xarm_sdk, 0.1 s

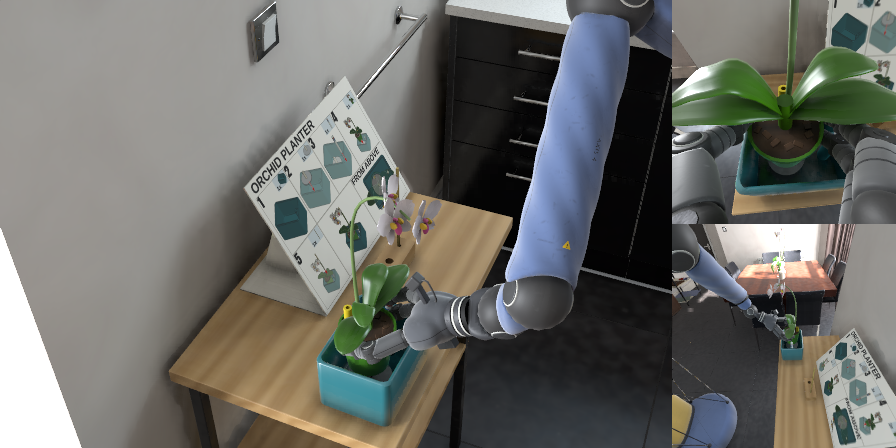R 890 99 154, 80 -25 -54, -34 -94 -7, 86, tips 0 -54 177, 15 55 178, -15 54 178. Base. Camera 685 1084 1206, 19 -75 -64, -98 -21 -4
arm.set_servo_cartesian([890.1, 99.2, 153.6, -172.7, -57.0, -26.1])
arm.set_gripper_position(478)
arm.move_thumb(0.0, -53.9, 176.6)
arm.move_index(15.2, 54.7, 178.2)
arm.move_middle(-15.2, 53.8, 178.1)
base.move(0.0, 0.0, 0.0)

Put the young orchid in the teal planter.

arm.set_servo_cartesian([888.3, 99.8, 136.3, -172.7, -57.0, -26.0])
arm.set_gripper_position(395)
arm.move_thumb(0.0, -31.4, 173.6)
arm.move_index(15.2, 34.5, 176.3)
arm.move_middle(-15.2, 34.4, 176.2)
